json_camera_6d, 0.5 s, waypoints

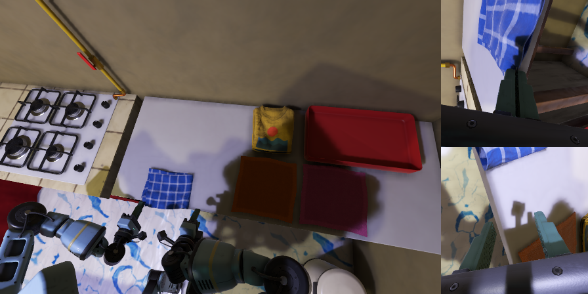R -90 273 778, 18 -33 93, 5 -94 -34, 50. L -354 258 901, 20 -68 71, 2 73 69, 2. Base. Camera 898, -11 -35 -93
{"right": {"position": [-0.090, 0.273, 0.778], "rotation": [-0.983, -0.107, 0.148, 0.051, -0.939, -0.340], "gripper": 0.050}, "left": {"position": [-0.354, 0.258, 0.901], "rotation": [0.980, 0.123, -0.160, 0.021, 0.725, 0.688], "gripper": 0.002}, "base": [0.000, 0.000, 0.000]}

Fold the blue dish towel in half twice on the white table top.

{"right": {"position": [-0.090, 0.273, 0.778], "rotation": [-0.983, -0.107, 0.148, 0.051, -0.939, -0.340], "gripper": 0.050}, "left": {"position": [-0.355, 0.231, 0.867], "rotation": [0.980, 0.123, -0.159, 0.021, 0.725, 0.688], "gripper": 0.003}, "base": [0.000, 0.000, 0.000]}
